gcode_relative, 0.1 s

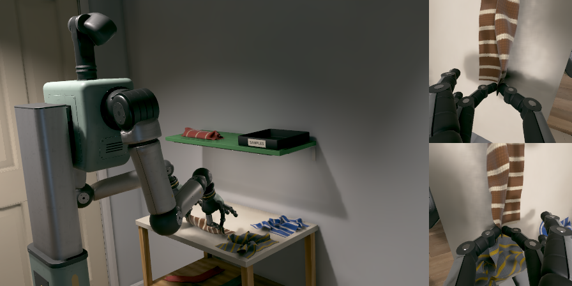R 525 -59 56, 37 6 -93, 93 3 37, 0, tips 0 -8 145, 23 77 145, 0 9 147, -23 78 145. L 525 155 57, 36 -6 -93, -93 -1 -36, 0, tips 0 5 145, 23 -77 145, 0 -12 147, -23 -78 145. Base. Camera -616 -1334 701, 66 73 -18, 74 -67 -6

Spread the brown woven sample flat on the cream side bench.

T1 G91 G1 X-6.4 Y-0.4 Z-4.7 A0.0 B0.0 C0.0 S0.1
T2 G91 G1 X-6.3 Y0.0 Z-4.6 A0.1 B-0.1 C0.0 S0.0
